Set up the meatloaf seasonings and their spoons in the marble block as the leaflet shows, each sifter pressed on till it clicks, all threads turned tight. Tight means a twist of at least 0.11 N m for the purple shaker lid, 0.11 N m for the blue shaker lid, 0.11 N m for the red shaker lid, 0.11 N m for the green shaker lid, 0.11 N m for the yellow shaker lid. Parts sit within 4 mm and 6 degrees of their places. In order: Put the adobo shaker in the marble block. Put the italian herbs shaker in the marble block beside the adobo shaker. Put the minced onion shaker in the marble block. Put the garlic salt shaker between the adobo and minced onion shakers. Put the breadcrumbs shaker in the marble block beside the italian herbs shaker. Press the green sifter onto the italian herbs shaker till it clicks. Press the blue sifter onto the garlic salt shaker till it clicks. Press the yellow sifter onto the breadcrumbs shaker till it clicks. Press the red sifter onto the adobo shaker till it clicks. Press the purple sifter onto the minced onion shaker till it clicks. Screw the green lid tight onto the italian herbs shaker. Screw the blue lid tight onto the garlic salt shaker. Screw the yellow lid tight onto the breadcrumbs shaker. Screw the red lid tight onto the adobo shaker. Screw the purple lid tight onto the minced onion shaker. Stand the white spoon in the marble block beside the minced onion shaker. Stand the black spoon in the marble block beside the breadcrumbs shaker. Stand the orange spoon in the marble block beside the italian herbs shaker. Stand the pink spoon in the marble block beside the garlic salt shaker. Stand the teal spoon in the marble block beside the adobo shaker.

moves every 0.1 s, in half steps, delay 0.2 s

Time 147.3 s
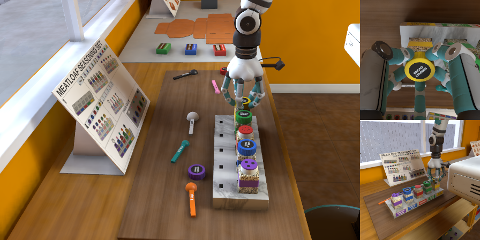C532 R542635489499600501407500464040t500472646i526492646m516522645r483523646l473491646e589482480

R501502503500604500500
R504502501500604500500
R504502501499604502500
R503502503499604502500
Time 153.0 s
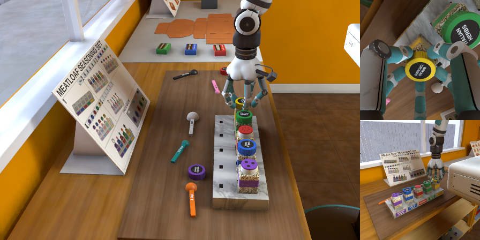C532 R542636489500600500404500527045t500470646i528491647m518525646r482525647l472491647e588483481

Rt500503498i493502497m497496498r504494497l508503497
Rt500507497i489504495m494492496r507490495l512504495
R502498501500516500500t500508497i488504494m493491495r508489495l513504494
R502498501500556500500r507490495
R502498501500588500500
R501498503500600500500i488504495
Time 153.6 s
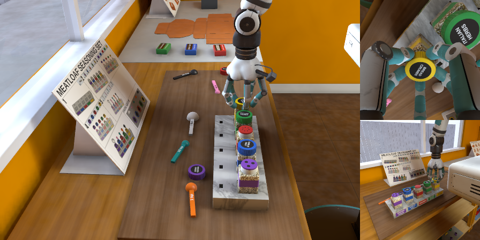C532 R542636489500600500407500537041t500472646i527491646m517524646r483523646l474492647e588483481

R501498503500602500500
R502498501500604500500
R502498501500604500500
R502498501500602500500
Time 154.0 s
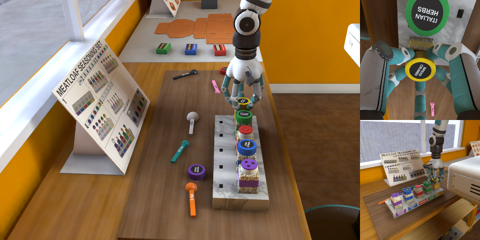C532 R541636489500600500458500591041t500472646i527491646m517524646r483523646l474492646e588483481

R501498503502602501500
R503498503502602501500
R504498501499602502500
R502498501500602500500
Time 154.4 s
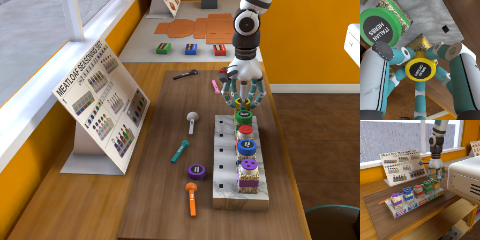C532 R541636489500600500534500594041t500472646i527491646m517523646r483523646l474492646e588483481

R501498503500604500500t500507497i489506495m492493496r505490496l512501495
R503498503500604500500
R504500501500604500500i491512495m488496496r501488496l514496495
R504500501500578500500i493516495m487498496r498486496l514494495
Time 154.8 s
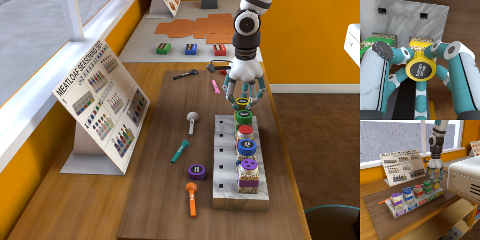C532 R541636489500600500590500543041t500472646i525486646m520521645r487525646l473495646e588483481

R504498501500536500500r496485496l515491495
hold
hold
Rt500506498i494510497m494497498r501492498l510499497
